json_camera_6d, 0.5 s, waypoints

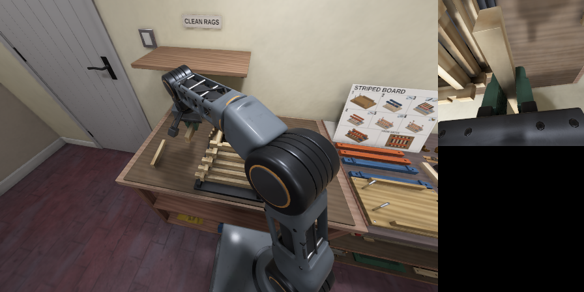R -98 -82 558, 4 46 89, -99 -13 11, 16. Base. Camera 1398, 0 -67 -74
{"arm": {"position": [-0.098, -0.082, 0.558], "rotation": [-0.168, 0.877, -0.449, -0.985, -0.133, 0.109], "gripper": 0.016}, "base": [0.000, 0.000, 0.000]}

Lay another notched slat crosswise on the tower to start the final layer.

{"arm": {"position": [0.087, -0.090, 0.487], "rotation": [-0.187, 0.875, -0.447, -0.981, -0.144, 0.128], "gripper": 0.001}, "base": [0.000, 0.000, 0.000]}
